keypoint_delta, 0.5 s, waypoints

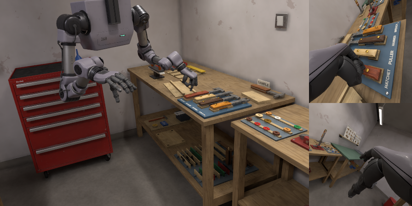R -149 330 966, 49 83 -28, 65 -56 -52, 96, tips 15 -12 123, 26 105 124, 5 106 125, -16 106 122, -40 102 103. L 189 527 1540, 0 100 0, -92 0 38, 0, tips 22 -45 80, 20 -48 125, 5 -44 75, -11 -40 67, -27 -38 60. Base. Camera 606, -3 36 93, 100 8 0

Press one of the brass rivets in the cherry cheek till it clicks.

R501499500498501501499502500 L501506501498499500498499500t499501500i500501500m500500500r500500500l500500501 B500500500
